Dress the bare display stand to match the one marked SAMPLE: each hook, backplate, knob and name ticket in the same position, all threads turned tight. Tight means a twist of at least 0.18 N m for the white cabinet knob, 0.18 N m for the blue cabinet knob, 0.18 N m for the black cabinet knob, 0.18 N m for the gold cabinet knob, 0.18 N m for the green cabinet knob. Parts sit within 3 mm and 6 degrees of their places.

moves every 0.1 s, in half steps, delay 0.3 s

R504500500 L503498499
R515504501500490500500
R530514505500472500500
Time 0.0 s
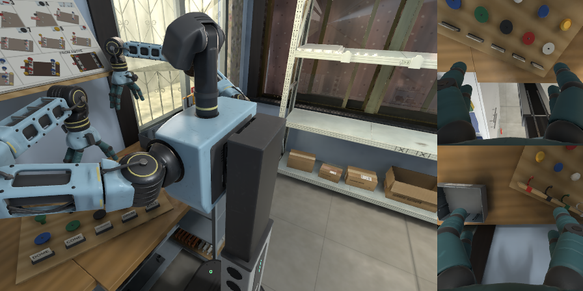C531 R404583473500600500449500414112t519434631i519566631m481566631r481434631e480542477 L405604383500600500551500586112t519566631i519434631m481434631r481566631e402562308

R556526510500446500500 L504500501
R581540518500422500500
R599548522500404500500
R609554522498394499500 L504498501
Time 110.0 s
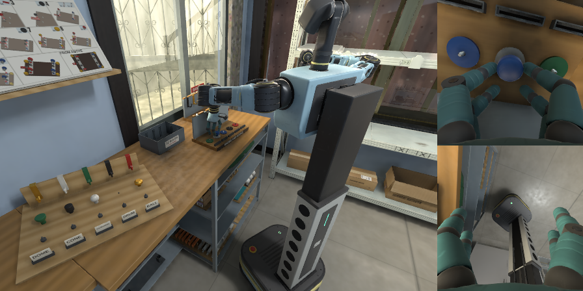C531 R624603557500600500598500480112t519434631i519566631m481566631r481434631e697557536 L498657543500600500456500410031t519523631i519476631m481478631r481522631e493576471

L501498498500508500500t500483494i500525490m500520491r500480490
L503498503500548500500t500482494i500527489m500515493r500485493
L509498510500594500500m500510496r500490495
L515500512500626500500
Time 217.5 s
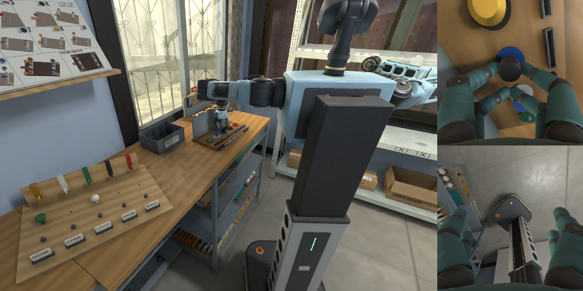C531 R679603505500600500571500429112t519434631i519566631m481566631r481434631e729557447 L508656553500600500547500412021t519518631i519481631m481494626r481506627e491573483

hold
hold
hold
L501498498502496501500t500487496i500520492m500509496r500491496
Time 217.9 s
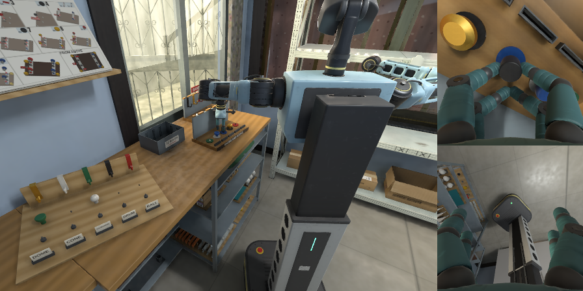C531 R679603505500600500571500429112t519434631i519566631m481566631r481434631e729557447 L508656555500600500496500400021t519519631i519482631m481494626r481506627e493574485

L503500499500494500500t500495499i500507498m500503499r500497499
L503500497500488500500t500501500i500499500m500499500r500501500
L506500496500478500500t500503500i500497500m500497500r500503500
L510500491500440500500t500504500i500495500m500495500r500505500
L512500485500400500500t500505500i500494500m500489502r500512502
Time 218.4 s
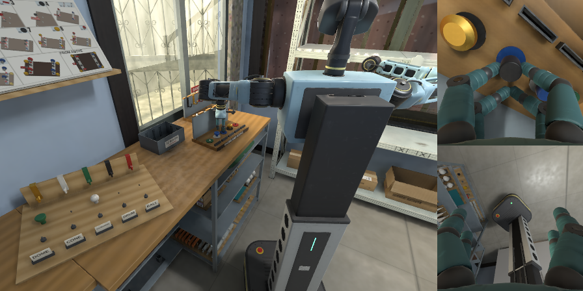C531 R679603505500600500571500429112t519434631i519566631m481566631r481434631e729557447 L508656555500600500497500400022t519519631i519481631m481494627r481506627e493574485

L511498483500372500500i500497500m500487503r500513503
L511498483502364501500t500500499m500489503r500511503e494494493
L512498485502362501500t500498500m500492502r500507502e497496497
L513498488501362498500r500504501e499496502
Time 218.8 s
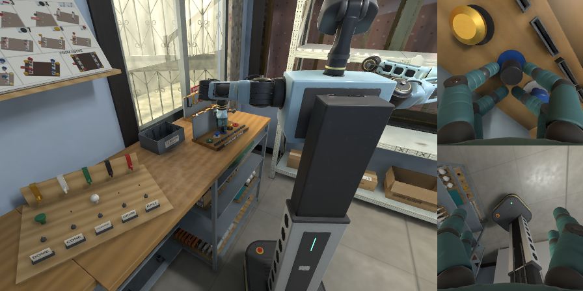C531 R679603505500600500571500429112t519434631i519566631m481566631r481434631e729557447 L509657554500600500529500404031t519524631i519477631m481489627r481511628e492574484

L514500492501362498500m500497501r500503501
L517500496500362500500
L517498500500360500500
L516498502500360500500
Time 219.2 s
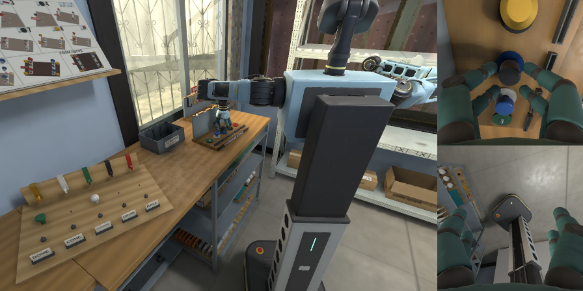C531 R679603505500600500571500429112t519434631i519566631m481566631r481434631e729557446 L511656552499600500591501459033t519524631i519475631m481478630r481522630e491573483

L515498506500362500500
L512500509502362501500
L508498512502362501500
L506498513502362501500e513498516
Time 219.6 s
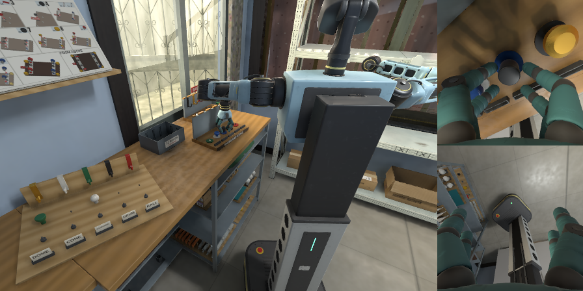C531 R679603505500600500571500429112t519434631i519566631m481566631r481434631e729557446 L514656552500600500590500543032t519524631i519475631m481476631r481524631e492574484

L503498514500362500500
L499498515500360500500
L497500514501360498500
L493500512502362501500
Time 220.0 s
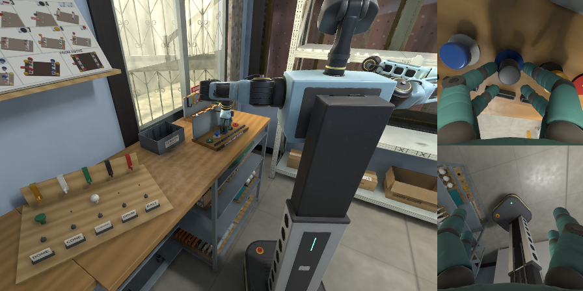C531 R679603505500600500571500429112t519434631i519566631m481566631r481434631e729557446 L516656554500600500525500597032t519524631i519475631m481476631r481524631e494575485

L490500509502362501500
L486498508500362500500
L484498509501362498500
L485498511500370500500
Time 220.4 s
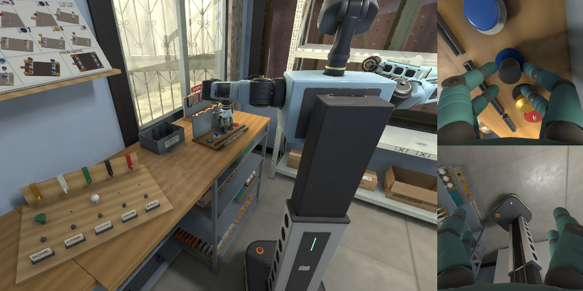C531 R679603505500600500571500429112t519434631i519566631m481566631r481434631e729557446 L516657557500600500442500582032t519524631i519475631m481476631r481524631e496575488

L488498508502410501500
L495498502502456501500
hold
L501500498500498500500
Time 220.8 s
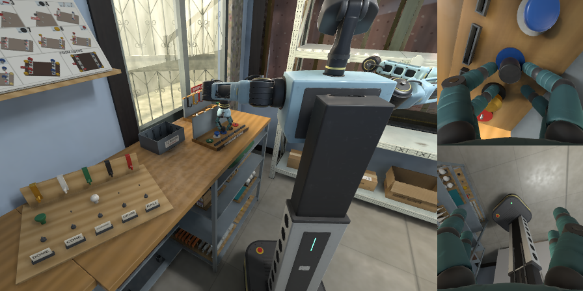C531 R679603505500600500571500429112t519434631i519566631m481566631r481434631e729557446 L513656559500600500401500510032t519524631i519475631m481476631r481524631e497576488

hold
Lt500495500i500505500m500504501r500495500
hold
Lt500494500i500505500m500504500r500495500
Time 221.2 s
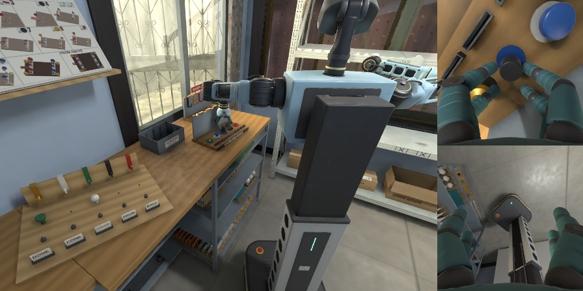C531 R679603505500600500571500429112t519434631i519566631m481566631r481434631e729557447 L512656560500600500400500491032t519524631i519475631m481477631r481524631e497576488

L501500498t500500499i500505500m500506500r500495500
Li500501500m500506500r500495500
Lr500495500
Lm500506500r500495500
Lt500500501m500506500r500495500
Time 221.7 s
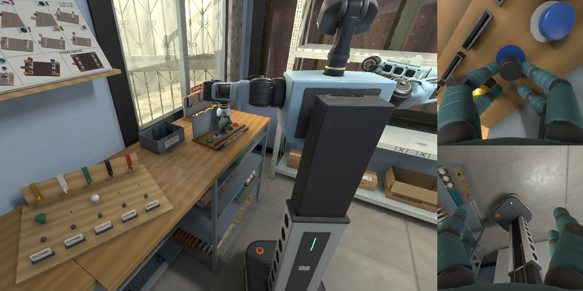C531 R679603505500600500571500429112t519434631i519566631m481566631r481434631e729557446 L512656560500600500400500491025t519521632i519480631m481482631r481518631e497576488

Lm500506500r500495500
Lm500506500r500495500
Lm500506500r500495500
Lt500500499r500495500
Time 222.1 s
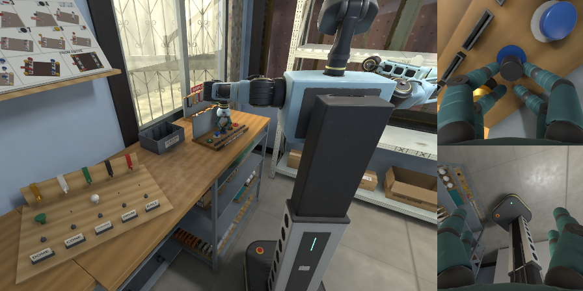C531 R679603505500600500571500429112t519434631i519566631m481566631r481434631e729557446 L512657560500600500400500491026t519522631i519480631m481488631r481513631e497576489

Lt500493498i500508498m500507497r500493497
Lt500483494i500523490m500521487r500479488
Lt500475489i500535481m500532476r500469477
Lt500476489i500534480r500469477
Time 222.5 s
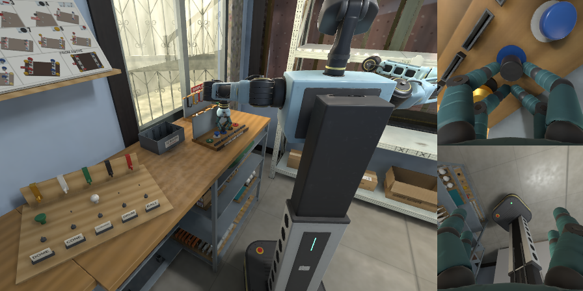C531 R679603505500600500571500429112t519434631i519566631m481566631r481434631e729557446 L512657560500600500400500491024t519521631i519481631m481495631r481507631e497576489

L501498496500506500500t500476489i500535480m500532476r500469477
L508496496500544500500t500476489i500536479r500469477
L515496495500586500500m500533475
L520498493500616500500t500475488i500537478m500533474r500468475
L519498488500626500500t500474487i500538476m500534472r500466474e502492505
L516498485500628500500
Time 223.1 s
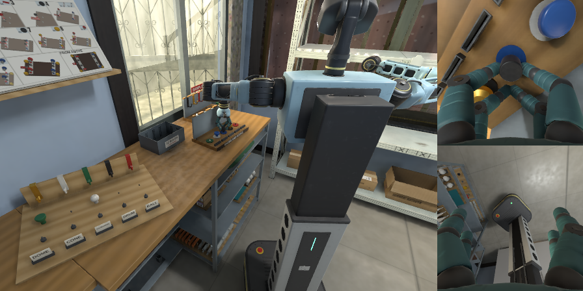C531 R679603505500600500571500429112t519434631i519566631m481566631r481434631e729557446 L513657560500600500400500499021t519519630i519482631m481496630r481505630e497576488

L513498482499630502500
L510498480499630502500
L506498479500628500500
L501498479500628500500
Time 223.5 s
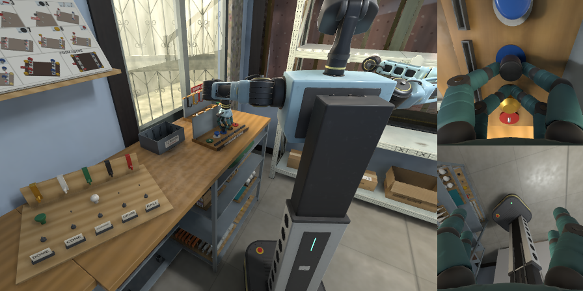C531 R679603505500600500571500429112t519434631i519566631m481566631r481434631e729557446 L516657558500600500426500567021t519519630i519482631m481496630r481505630e497575488

L498498478500628500500
L494498481500628500500
L490498481500628500500
L487498484500630500500
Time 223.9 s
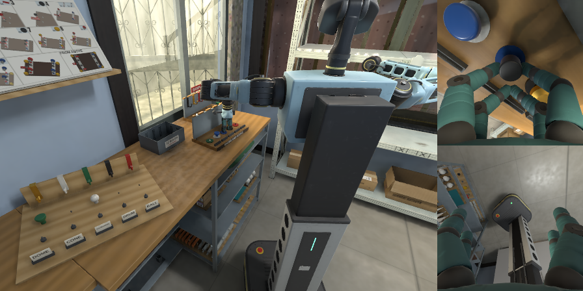C531 R679603505500600500571500429112t519434631i519566631m481566631r481434631e729557446 L518657555500600500497500600021t519519630i519482631m481496630r481505630e495575486

L483498487500630500500
L482498491500630500500
L481498495500628500500e494494493
L481498499500628500500e496492499
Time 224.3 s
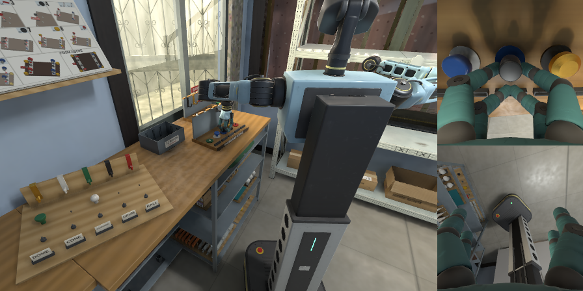C531 R679603505500600500571500429112t519434631i519566631m481566631r481434631e729557447 L516657551500600500570500571021t519519630i519482631m481496630r481505630e492575484

L482498504500628500500e499490502
L482498508501630498500e502498505
L485498511501622498500
L490498509500586500500
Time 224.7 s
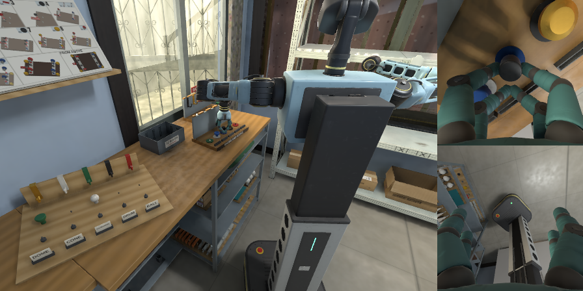C531 R679603505500600500571500429112t519434631i519566631m481566631r481434631e729557447 L512657550499600500600501499021t519519630i519482631m481496630r481505630e491574482

hold
hold
hold
hold
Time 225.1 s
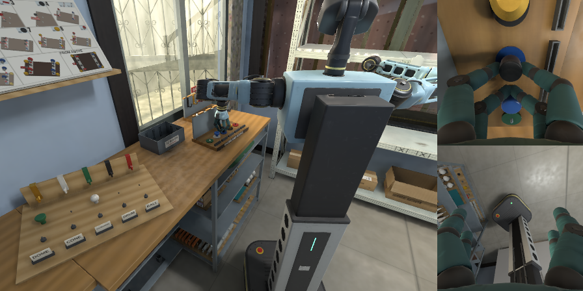C531 R679603505500600500571500429112t519434631i519566631m481566631r481434631e729557447 L509657551500600500574500433020t520519630i519482631m481496630r481505630e491573482

L504498501501502498500t499487495i500521491m500519488r500481489
Lt499500500i500499500m500499500r500499500
Lt500502500i500498500m500498500r500502500
L503498499500502500500t500504500i500496500m500497500r500504500
Lt500508500i500493500m500488500r500514500
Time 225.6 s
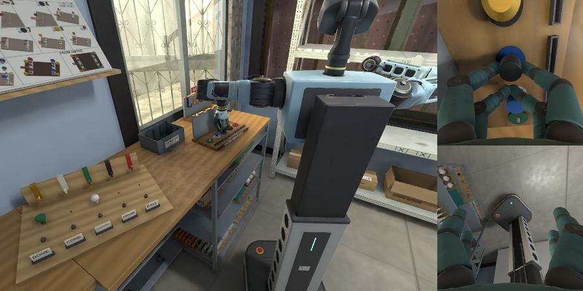C531 R679603505500600500571500429112t519434631i519566631m481566631r481434631e729557447 L509657551500600500570500429021t520519630i519482631m481495631r481506630e491573483

L501494496t499509500i500492500m500483500r500516500
L499478497t499503501i500496500
L499454497500498500500t499497501i500501500
L496428494500488500500
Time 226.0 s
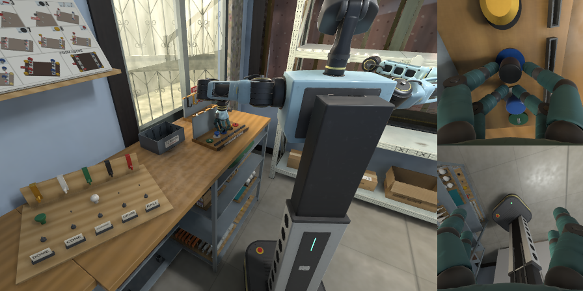C531 R679603505500600500571500429112t519434631i519566631m481566631r481434631e729557446 L509657552500600500570500428033t520526630i519476631m481488631r481514631e491573483

L490412486500472500500m500498500
L480426473500444500500
L470456461498416499500
L464484454498398499500
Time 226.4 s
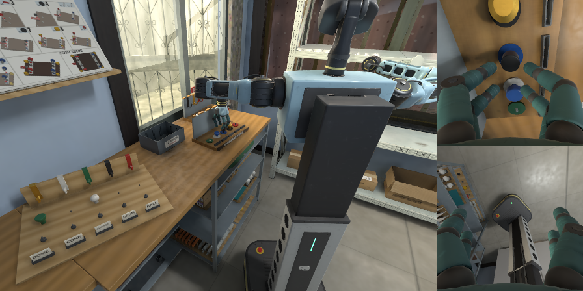C531 R679603505500600500571500429112t519434631i519566631m481566631r481434631e729557446 L509648551500600500573500431034t519525631i519475631m481476631r481524631e489571481

L462498454498392499500
L462504454498392499500
L464506452500392500500
L464506452500392500500
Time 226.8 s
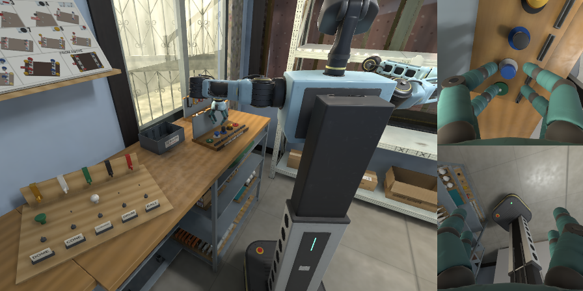C531 R679603505500600500571500429112t519434631i519566631m481566631r481434631e729557446 L504640545500600500597500476033t518524631i519476631m481476631r481524631e484567474

L464504452500392500500
L463504452498392499500
L463504452498392499500
L464506454500394500500
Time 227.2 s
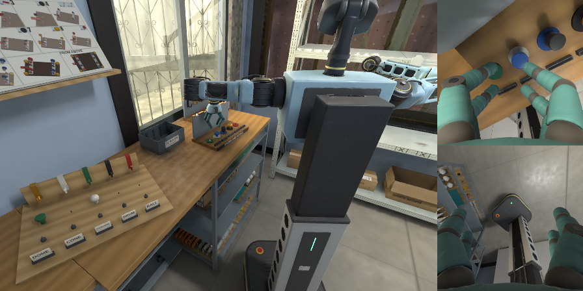C531 R679603505500600500571500429112t519434631i519566631m481566631r481434631e729557447 L497641537500600500591500542033t518524631i519476631m481476631r481524631e480567465

L467506458500400500500
L471504463500416500500
L479502471498436499500
L487500482498462499500
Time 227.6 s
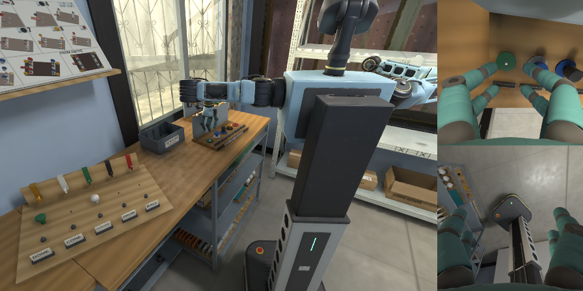C531 R679603505500600500571500429112t519434631i519566631m481566631r481434631e729557447 L490643528500600500545500590033t518524631i519476631m481476631r481524631e477566457

L496500492500482500500
hold
hold
hold
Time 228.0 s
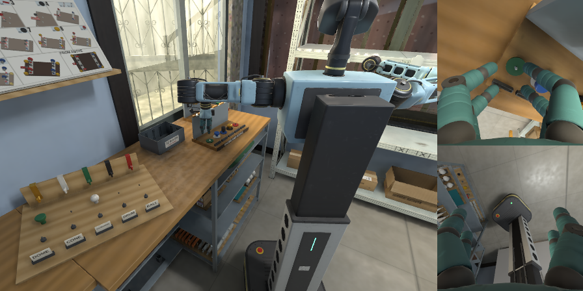C531 R679603505500600500571500429112t519434631i519566631m481566631r481434631e729557447 L487643524501600500509500600033t518524631i519476631m481476631r481524631e476565452

hold
B499504506
B497512518
B494521530
B492528542
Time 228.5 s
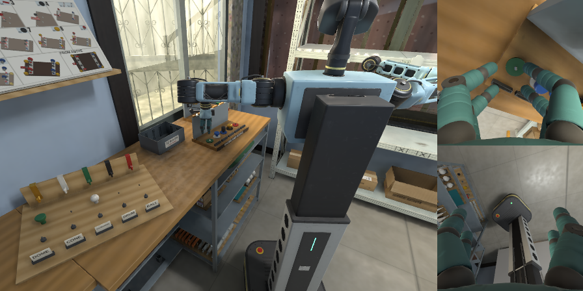C531 R679603505500600500571500429112t519434631i519566631m481566631r481434631e729557447 L487643524500600500508500600033t518524631i519476631m481476631r481524631e475565451

B490535552
B488541561
B486545568
B485548573
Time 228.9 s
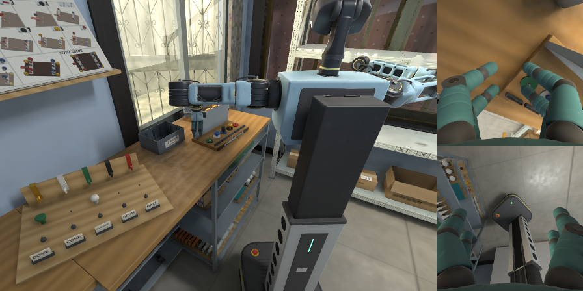C531 R665604509499600500576500435112t519434631i519566631m481566631r481434631e718557455 L471643512500600500500500600033t518524631i519476631m481476631r481524631e465565438

B484550576
L500498496 B484550576
B484549575
B485547571
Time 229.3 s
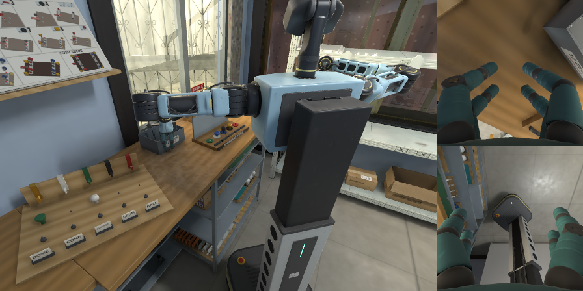C531 R626603514500600500588500452112t519434631i519566631m481566631r481434631e690557472 L436643478500600500480500598033t518524631i519476631m481476631r481524631e445565405

B487544565
B489538558
B490532549
B492525538
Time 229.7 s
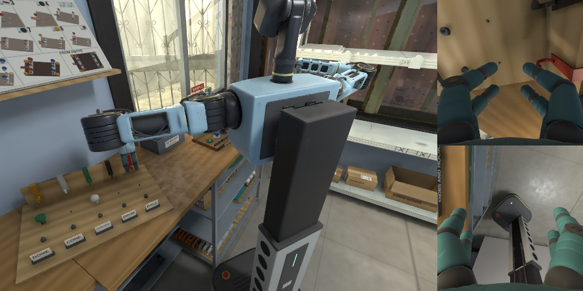C531 R582603509500600500596500473112t519434631i519566631m481566631r481434631e654557483 L405643431500600501458500591033t518524631i519476631m481476631r481524631e431565363

B495517525
B498509513
hold
hold
